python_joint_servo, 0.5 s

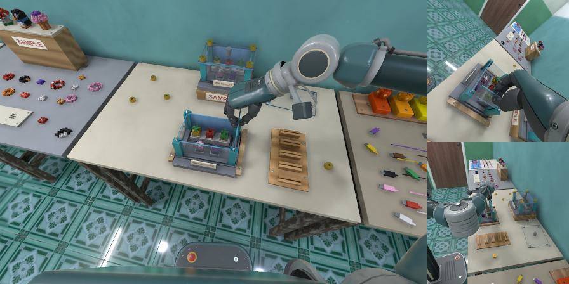R joints 108 57 -107 121 112 -46 -28, 435 -56 166, 7 4 -100, 13 99 5, 0, tips 16 41 124, 24 54 125, 5 53 125, -10 43 56, -22 42 51. Torso joints 613. Base. Head 2 57. Camera 123 -1 541, 55 2 -84, 4 -100 0
arm.servo_j([1.884, 0.988, -1.862, 2.104, 1.952, -0.805, -0.492])
arm.gripper.move(0.000)
arm.move_thumb(0.016, 0.041, 0.124)
arm.move_index(0.024, 0.054, 0.125)
arm.move_middle(0.005, 0.053, 0.125)
arm.move_ring(-0.010, 0.043, 0.056)
arm.move_little(-0.022, 0.042, 0.051)
torso.move(0.613)
base.move(0.000, 0.000, 0.000)
head.move(0.038, 0.991)

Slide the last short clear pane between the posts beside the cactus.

arm.servo_j([1.842, 0.969, -1.847, 2.040, 2.033, -0.840, -0.549])
arm.move_thumb(0.019, 0.057, 0.118)
arm.move_index(0.022, 0.045, 0.122)
arm.move_middle(0.005, 0.046, 0.121)
head.move(0.036, 0.991)
